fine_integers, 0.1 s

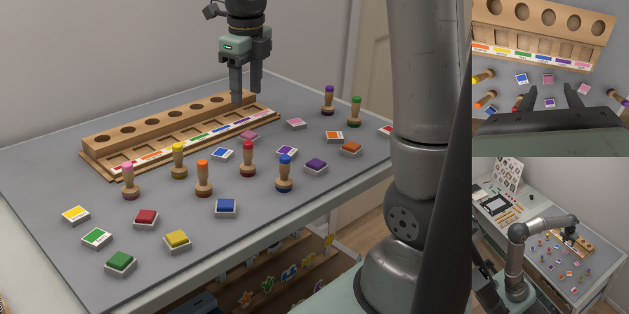R 467 -39 974, 0 0 -100, 26 -97 0, 54. Camera -229 556 1371, 67 -54 -51, -64 -77 -1
46743,-3889,97401,31122,4047,-56,5391

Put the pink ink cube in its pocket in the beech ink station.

46255,-3743,94538,31181,3621,-62,5391
